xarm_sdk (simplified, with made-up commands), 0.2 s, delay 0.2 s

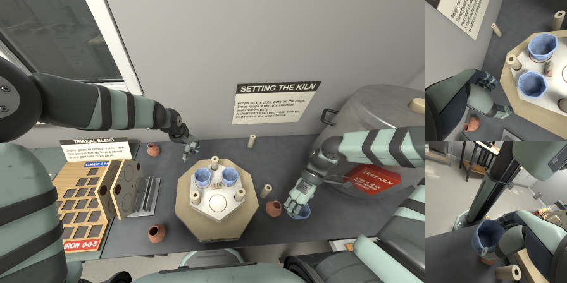R 268 -332 150, -21 -14 -97, -53 85 -1, 58, tips 13 3 105, 18 74 105, 4 73 105, -10 69 102. L 459 55 242, -32 12 -94, -80 50 34, 54, tips 12 -6 104, 17 -73 105, 4 -72 106, -11 -73 103. Base. Head -4 49. Camera 131 -8 699, 66 -5 -75, -7 -100 0
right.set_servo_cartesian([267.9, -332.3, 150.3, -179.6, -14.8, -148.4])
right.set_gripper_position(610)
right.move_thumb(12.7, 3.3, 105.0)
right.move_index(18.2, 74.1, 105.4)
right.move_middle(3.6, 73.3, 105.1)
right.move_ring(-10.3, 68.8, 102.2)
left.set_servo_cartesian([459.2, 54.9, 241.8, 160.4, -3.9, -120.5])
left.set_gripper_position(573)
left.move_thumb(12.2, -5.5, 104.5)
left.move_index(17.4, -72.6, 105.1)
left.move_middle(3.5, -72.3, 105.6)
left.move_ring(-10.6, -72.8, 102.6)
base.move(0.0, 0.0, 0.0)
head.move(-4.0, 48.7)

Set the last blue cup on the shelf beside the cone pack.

right.set_servo_cartesian([285.1, -229.9, 217.8, -180.2, -14.9, -143.9])
right.set_gripper_position(454)
right.move_thumb(12.8, 16.1, 104.8)
right.move_index(17.7, 64.4, 105.4)
right.move_middle(4.0, 68.6, 104.3)
right.move_ring(-10.4, 68.6, 102.1)
left.set_servo_cartesian([447.9, 121.2, 250.7, 156.1, 4.0, -89.1])
left.move_thumb(12.2, -5.4, 104.5)
left.move_index(17.4, -72.7, 105.0)
left.move_middle(3.6, -72.5, 105.6)
left.move_ring(-10.5, -73.0, 102.6)
base.move(0.1, 0.1, 0.0)
